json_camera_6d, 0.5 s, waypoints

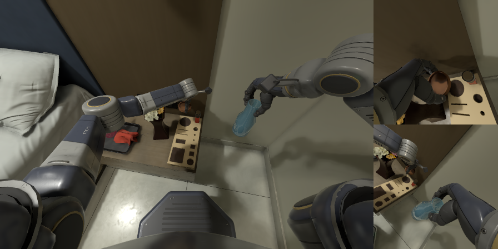R 214 -55 438, 0 58 81, -18 -80 57, 33, tips 15 22 124, 24 70 125, 7 70 125, -10 43 56, -22 42 51. L -9 -109 772, -4 59 81, 17 80 -58, 67, tips 14 -4 124, 24 -85 125, 6 -86 125, -10 -43 56, -22 -42 51. Base. Head 0 54. Camera 758, 0 -58 -82
{"right": {"position": [0.214, -0.055, 0.438], "rotation": [-0.985, 0.142, -0.103, -0.175, -0.802, 0.572], "gripper": 0.033, "thumb": [0.015, 0.022, 0.124], "index": [0.024, 0.070, 0.125], "middle": [0.007, 0.070, 0.125], "ring": [-0.010, 0.043, 0.056], "little": [-0.022, 0.042, 0.051]}, "left": {"position": [-0.009, -0.109, 0.772], "rotation": [0.985, -0.111, 0.133, 0.169, 0.799, -0.577], "gripper": 0.067, "thumb": [0.014, -0.004, 0.124], "index": [0.024, -0.085, 0.125], "middle": [0.006, -0.086, 0.125], "ring": [-0.010, -0.043, 0.056], "little": [-0.022, -0.042, 0.051]}, "base": [0.000, 0.000, 0.000], "head": [-0.001, 0.950]}

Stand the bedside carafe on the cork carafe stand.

{"right": {"position": [0.214, -0.056, 0.437], "rotation": [-0.984, 0.143, -0.102, -0.175, -0.801, 0.572], "gripper": 0.019, "thumb": [0.020, 0.053, 0.114], "index": [0.022, 0.054, 0.120], "middle": [0.006, 0.056, 0.119], "ring": [-0.010, 0.043, 0.056], "little": [-0.021, 0.042, 0.051]}, "left": {"position": [-0.010, -0.061, 0.840], "rotation": [0.985, -0.113, 0.134, 0.170, 0.799, -0.577], "gripper": 0.052, "thumb": [0.016, -0.023, 0.124], "index": [0.023, -0.076, 0.125], "middle": [0.006, -0.077, 0.124], "ring": [-0.011, -0.043, 0.056], "little": [-0.021, -0.041, 0.051]}, "base": [0.000, 0.000, 0.000], "head": [-0.002, 0.950]}
